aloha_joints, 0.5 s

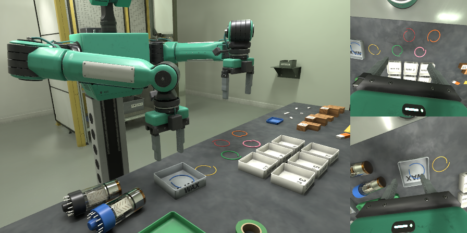R joints 93 23 -100 72 -84 82 -132, 712 -124 104, 0 1 -100, 0 100 1, 65. L joints 90 37 -78 86 -91 102 -131, 660 212 214, 0 0 -100, 0 100 0, 110. Torso joints 631. Camera 1221 -464 394, -78 56 -29, 59 81 -3
[1.572, 0.637, -1.354, 1.498, -1.588, 1.786, -2.284, 1.00, 1.629, 0.398, -1.743, 1.250, -1.471, 1.431, -2.303, 0.59, 0.631]

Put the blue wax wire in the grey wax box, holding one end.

[1.572, 0.637, -1.354, 1.496, -1.589, 1.786, -2.285, 1.00, 1.682, 0.452, -1.721, 1.355, -1.445, 1.484, -2.251, 1.00, 0.631]
